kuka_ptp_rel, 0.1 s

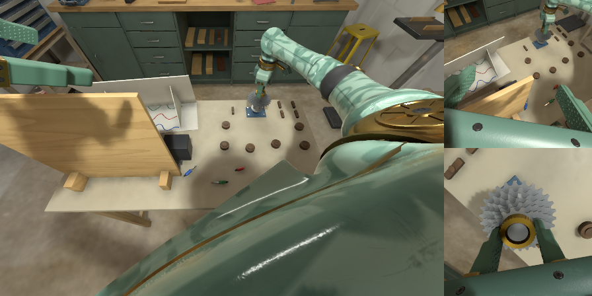R joints 52 54 -42 59 98 -106 0, 489 -534 133, 1 0 -100, -49 87 0, 43. L joints 94 40 -58 124 -114 80 -10, 402 21 506, 35 -71 -61, -93 -33 -15, 110. Torso joints 438. Base. Camera 93 -40 621, 43 -30 -85, -57 -82 0

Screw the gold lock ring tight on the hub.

R: PTP_REL {A1 -0.06, A2 0.27, A3 -0.18, A4 0.15, A5 0.24, A6 0.55, A7 11.44}
R: GRIP(30.3)
